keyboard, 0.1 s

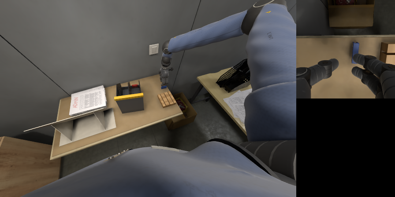R 141 731 683, 0 100 1, 26 1 -97, 28, tips 0 -26 176, 15 25 178, -15 24 178. Base. Head -5 56. Camera 1730, 0 83 55, 100 0 0

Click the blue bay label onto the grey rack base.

> d7 f5 s5
